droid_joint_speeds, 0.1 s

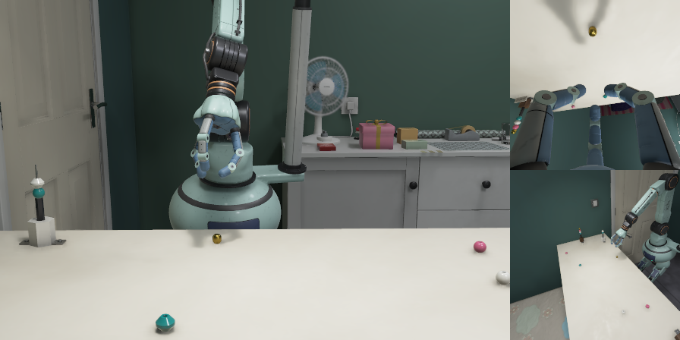R joints 11 -9 131 -19 18 -23, 406 -108 159, 47 -22 -85, 79 53 30, 33, tips 0 -24 147, 21 12 146, -21 12 146. Torso joints 160. Base. Camera 1399 -231 349, -96 20 -19, 21 98 -1

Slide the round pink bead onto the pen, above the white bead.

[-0.52, 0.16, -0.09, 0.02, -0.03, -0.23, 0.77, 0.000, 0.000, 0.000, 0.000, 0.000, 0.000, 0.000, 0.000, 0.000, 0.000, 0.000, 0.000, 0.00]
